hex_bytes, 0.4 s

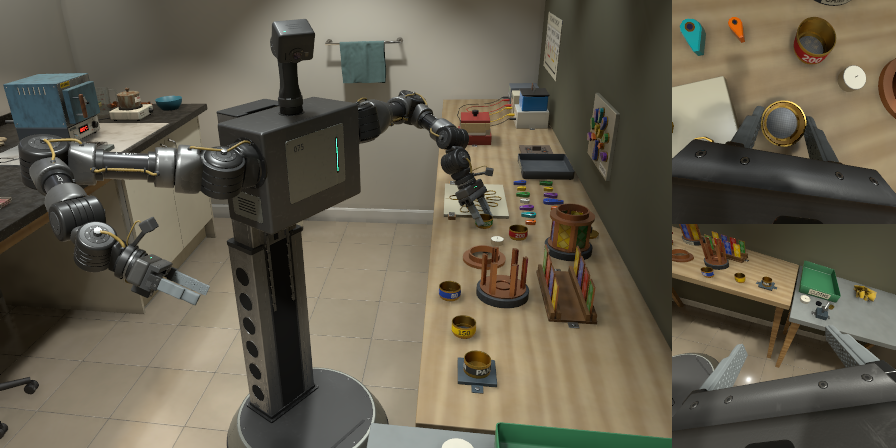R -292 568 947, 88 46 -11, 9 -39 -92, 110. L 444 797 1718, 42 85 -33, -62 0 -78, 55. Base. Camera 1673, -2 42 91, 100 5 0

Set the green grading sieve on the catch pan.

8008008008008008000008D38597257F97FF80D94F800800800
